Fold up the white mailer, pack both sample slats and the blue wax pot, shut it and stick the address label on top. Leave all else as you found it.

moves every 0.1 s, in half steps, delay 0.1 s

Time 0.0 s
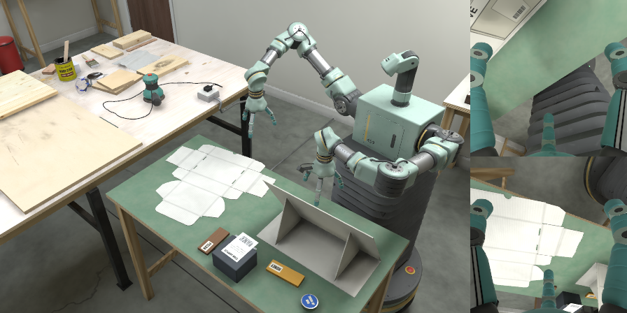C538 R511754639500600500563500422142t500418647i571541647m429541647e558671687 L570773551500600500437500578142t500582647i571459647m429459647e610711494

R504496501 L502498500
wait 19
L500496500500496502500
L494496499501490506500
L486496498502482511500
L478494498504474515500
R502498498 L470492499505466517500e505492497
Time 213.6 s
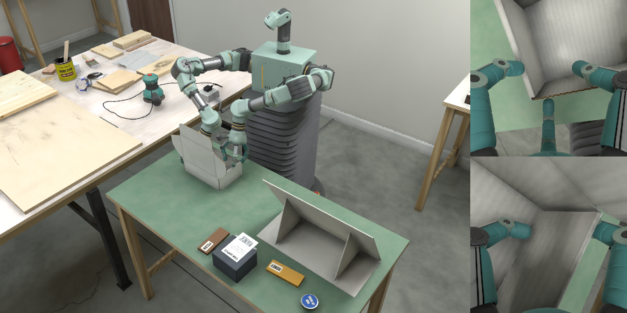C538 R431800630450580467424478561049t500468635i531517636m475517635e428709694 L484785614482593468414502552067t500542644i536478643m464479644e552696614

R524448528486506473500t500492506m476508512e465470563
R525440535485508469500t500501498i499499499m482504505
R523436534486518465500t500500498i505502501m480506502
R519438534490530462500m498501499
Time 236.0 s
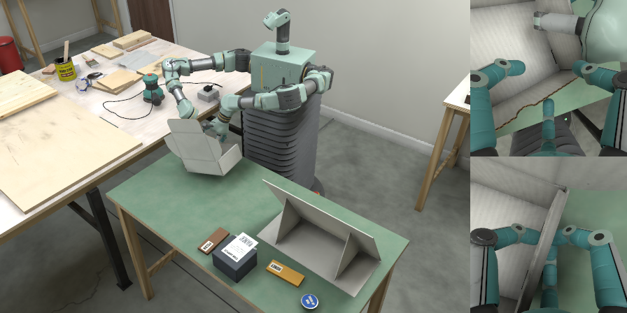C538 R433799631500578437435548559005t500481632i509503634m498504633e410724729 L457781642455589494418462542067t500542644i536479644m464479644e543706616

hold
hold
hold
Rt500508495i489496492m507493492 L501498516496498499500
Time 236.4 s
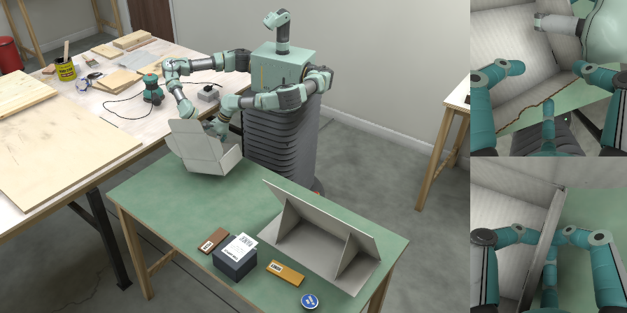C538 R433799632500578437435548559005t500481632i509503634m498504633e410724729 L457781642455589494418462542067t500542644i536479644m464479644e544706615

Ri488495492m508492492 L497498532494498499500
Rt500509494i487495490m509492490 L491502543492498499500
L485506540
Ri487495491 L485510528496498501500
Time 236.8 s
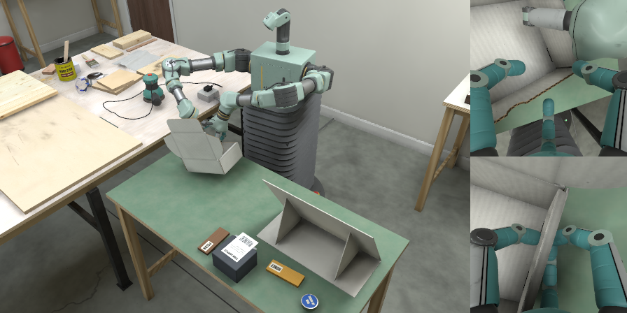C538 R433799632500578437435548559005t500482632i509503634m498504633e410724729 L456781646456589491417463542067t500542644i536479644m464479644e540705618

L489514516
L495516507
L498518500
L503514494e496508501
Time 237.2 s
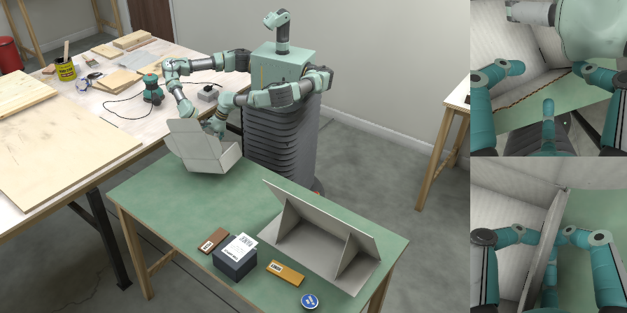C538 R433799632500578437435548559005t500482632i509503633m498504633e410724729 L454784649456589489417464542067t500542644i536479644m464479644e536706621

L508510491e502502498
L512504488e507500495
L517502483e512506490
Rt500506497i490496494m507493494 L518502479t500498500e515510486
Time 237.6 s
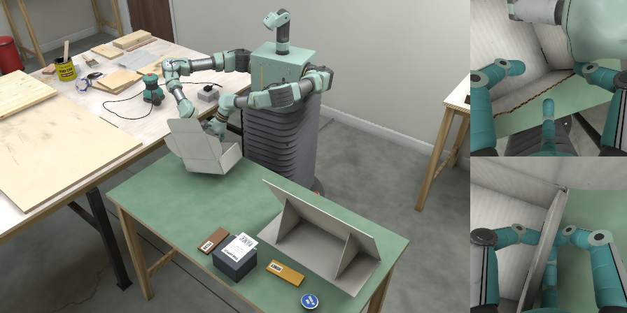C538 R433799631500578437435548559005t500482632i509503633m498504633e410724729 L455786648455589490417463542068t500543644i536479644m464479644e536707620

L520502479
Rt500507496i489496493m507493493 L518502479498500498500t500496500
Rt500508495i488495492m508493492 L518502479t500495499
Rt500510494i487495491m509492491 L513504482t500494499
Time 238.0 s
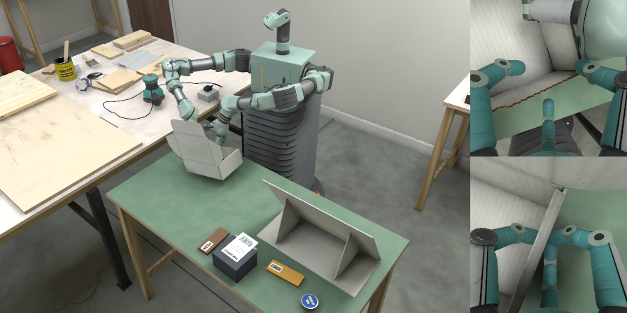C538 R433799631500578437435548559006t500481633i509503634m498504633e410724728 L457786645455589490418463543069t500545644i536479644m464479644e540707618

Rt500510493i487495490 Lt500493499
L505506493t500493499
Rm509492491 Lt500492499
hold
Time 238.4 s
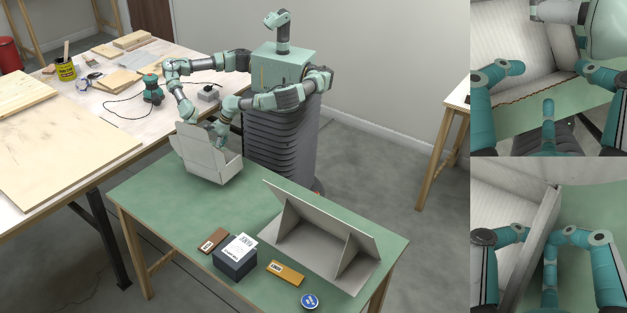C538 R433799631500578437435548559006t500480634i509503633m498504633e410724728 L458785643455589490418463543069t500544644i536479644m464479644e541707617

Lt500492499
R504498503 L507506493499498496500t500492499
R506498501 L512508490497498491500t500492499
R506498499 L516510489498498489500t500492499
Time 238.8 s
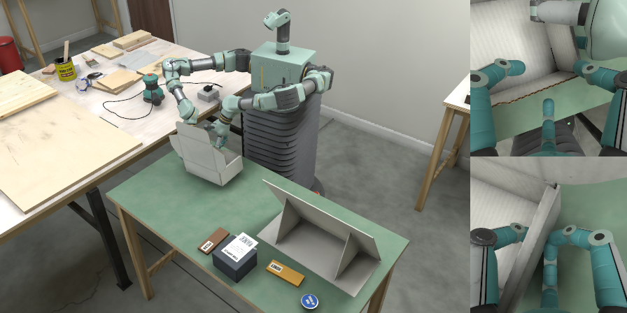C538 R433799631500578437435548559006t500480634i509503633m498504633e410724728 L458785643455589490418463543068t500543643i536479644m464479644e541707617

R506498499 L516514489498498489500t500492499
L514518490498498489500
R504498501m508492492 L512524492498498489500t500492500
Rt500512491 L512530492496498489500t500491500
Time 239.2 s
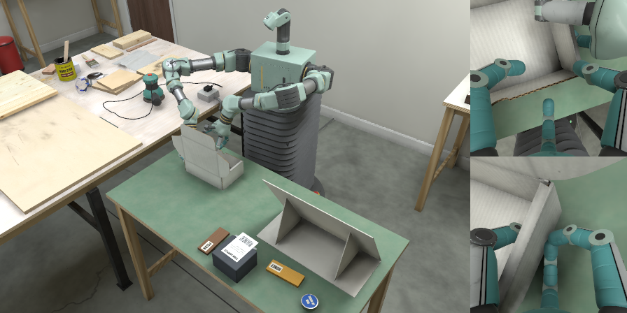C538 R434799631500578437435548559007t500479634i509503633m499504632e410724728 L460785642457590490417465543068t500543643i536479644m464479644e542706617

Rm508492493 L512534492496498487500
L512538492
L510540491t500488499
L509540493t500486499
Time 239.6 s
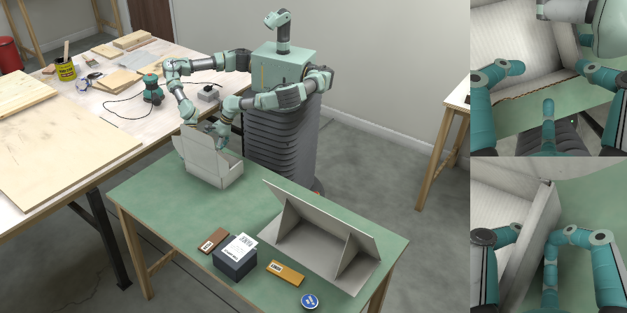C538 R434799631500578437435548559007t500479634i510503633m499504632e411724727 L460785642457590490417465544070t500546644i536479644m464479644e542706616

Rm507492494 Lt500485499
Lt500483499
Lt500482499
L507538493495496483500
Rm506492495 Lt500481498
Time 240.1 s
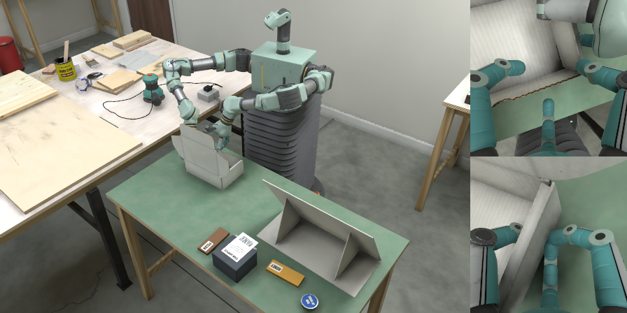C538 R434799631500578437435548559007t500479634i510503633m499504632e411724727 L460786642456589490418464544070t500546644i536479644m464479644e543707616

Lt500480498
Lt500479498
L509540493t500479498
L511544494t500479498
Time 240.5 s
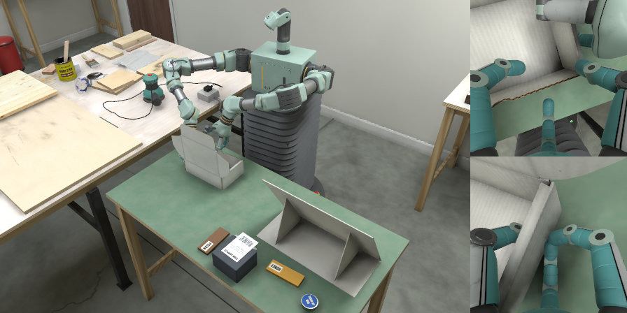C538 R434799631500578437435548559007t500479634i510503633m499504633e411724727 L460785642456589490418464544069t500545644i536479644m464479644e543707616

Ri486495491m505492495 L514548492495496481500t500479497
L514550492t500478497
Rm504493496 L515552492494496479500
L515554492
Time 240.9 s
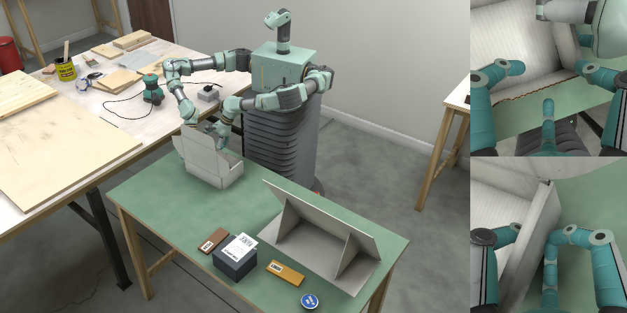C538 R434799631500578437435548559007t500479634i510503633m499504632e411724727 L460785642456589491418464544069t500544644i536479644m464479644e543707616

Lt500477497
Lt500476496
Rt500513490m503493498 Lt500475496
hold
Lt500474496
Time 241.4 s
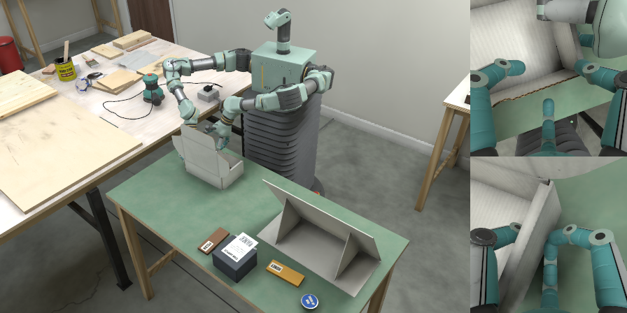C538 R434799631500578437435547559007t500479635i510502633m499504632e411724727 L460786641456589490418464544069t500544644i536479644m464479644e543707616

Lt500474495
Lt500473495
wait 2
R504496501500496500500t500507495i492497496m502497499 L513546494t500473495
R504494501502496502500t500500499i499500500m501500500 L511540496495494481500t500473494
R504492501503494505500t500498500i501501500m499501500 L511534498495492481500
R504492501503496507500t500497500i502501500m497501500 L510528500495490483500t500473494
R504492501503496507500t500496499i503502499m496501499 L510522500496490485500
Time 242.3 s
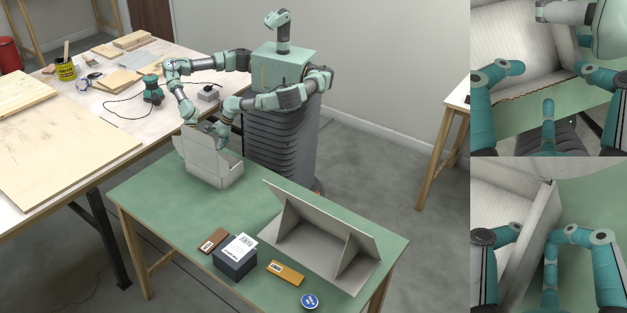C538 R434799631500578438434546559009t500478635i511503634m499504633e411723727 L460785642456589490418464544068t500543644i536479644m464479644e543707616

R504494501505496509500t500494499i507505499m490505499 L511514498
R504494501505496509500t500492499i511508499m481509500 L515502496498494489500
R506494501505498509500t500496499i509508500 L519486493499494492500t500481495
R506494501505500509500t500499499 L526464492501496494500t500486496
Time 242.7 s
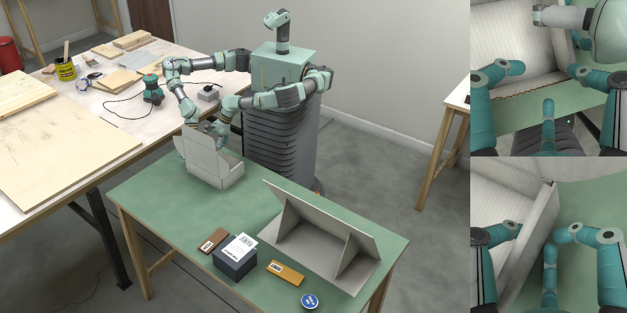C538 R434798631498580439430542558020t500472635i515506633m493507632e411721725 L459785642457590489415465540062t500534643i536479644m464479644e542705617

R506494501504500511500t500498500i497501500m501498500 L528442489504496499500t500500503i504498503m496498503
R508498501509500518500t500503499i490495496m507495496 L542432479511490504500t500519507i506496503m494497503
R508498501514502527500t500511495i482490488m516490489 L561440464521480506500t500526507
R511500498520502538500t500519490i477487481m521487482 L580454445531470507500t500523504
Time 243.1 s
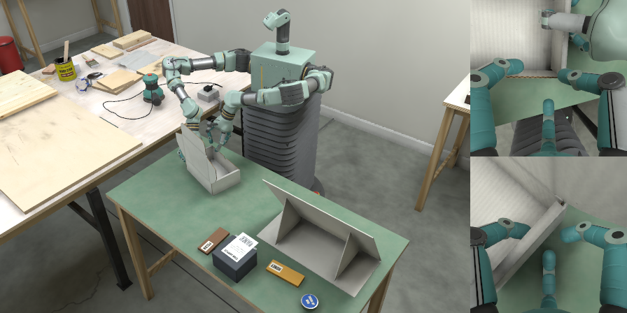C538 R434798631493581442427535559033t500468634i519511632m483511632e412719723 L464777640459591490414465536061t500525643i539477646m461477646e548701615

R511500496523502546500t500501500i503502503m497501503e544456406 L593464431537464506500
R509500497526500549500t500500502i513508509m487507508e556450398 L600470426541460507500t500506500
R508502499526500549500t500496504i509505510m493505509 L600472424542458505500e641526461
R504500499520502538500t500506498i495496498m506497498 L593474420542460503500
